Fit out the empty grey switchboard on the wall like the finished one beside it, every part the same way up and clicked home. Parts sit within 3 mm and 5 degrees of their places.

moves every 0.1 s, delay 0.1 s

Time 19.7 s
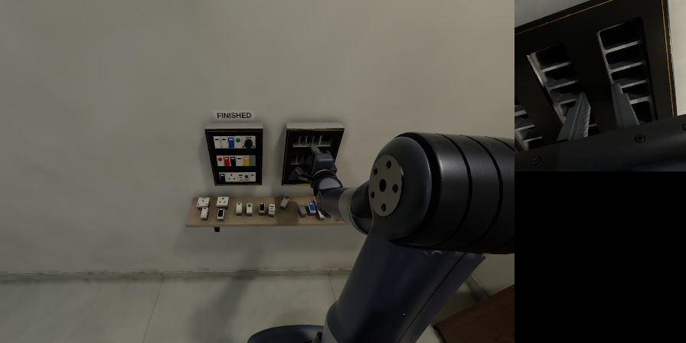C540 R549595395499500600500400500028e542532281

R500499510500501501500
R501499513
R501499514
R500499514
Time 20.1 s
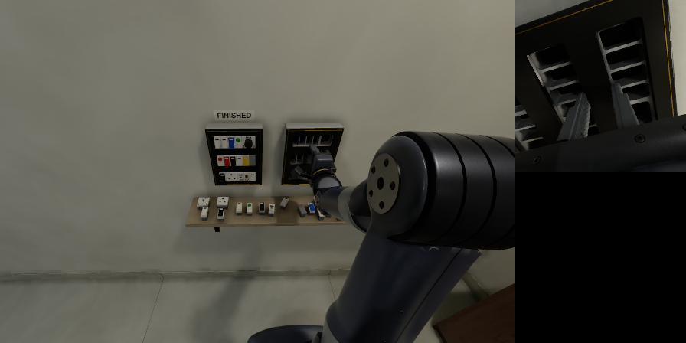C540 R549595396499500600500400500028e542532283

R500499514
hold
hold
R500499508
R500499503
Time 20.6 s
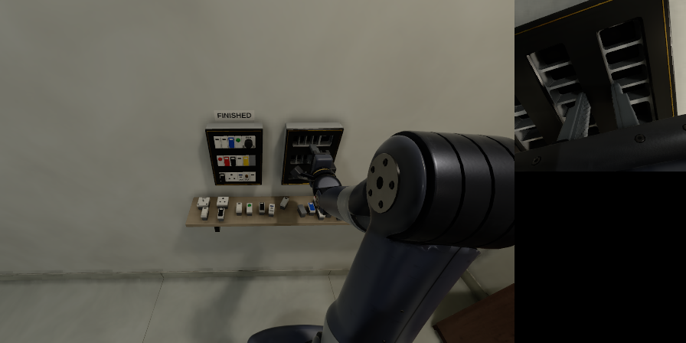C540 R549595396500500600500400500028e542532283

R500499500
R500499498
hold
hold
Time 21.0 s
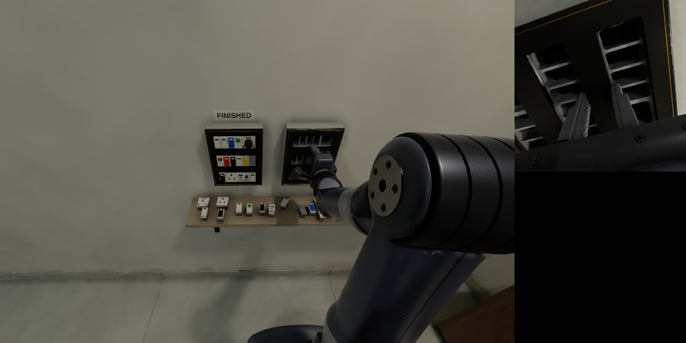C540 R549595395500500600500400500028e542532281

R500499499
R500499500500500500514
hold
R500500500
hold
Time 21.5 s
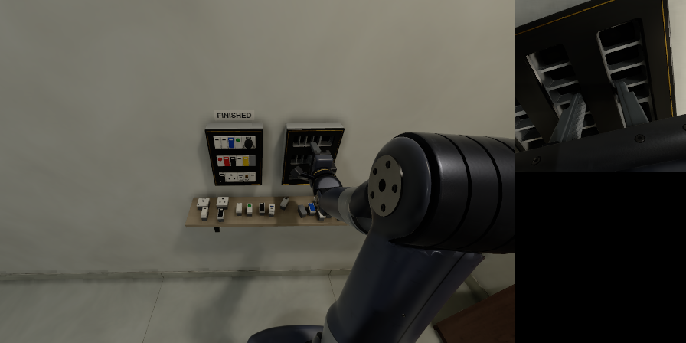C540 R549595395500500600500400500042e542532281

R500500498
R501500492
R499500484500500501489
R491504478499501502500
